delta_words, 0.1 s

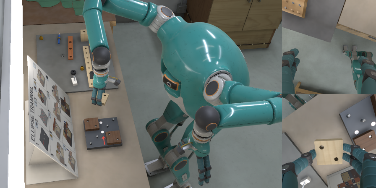R -57 1257 1142, 0 100 1, -25 1 -97, 53, tips 0 -35 145, 12 35 147, -12 35 147. L 274 1101 729, 0 100 0, -46 0 89, 126, tips 0 75 145, 12 -74 147, -12 -74 147. Base. Camera 1339, 7 73 68, 100 -9 0

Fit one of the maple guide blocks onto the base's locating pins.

R left 3 up 3 near 52 ccw 7 close 15t500518496i500486498m500487498 L right 0 tipaway 0 B500500500
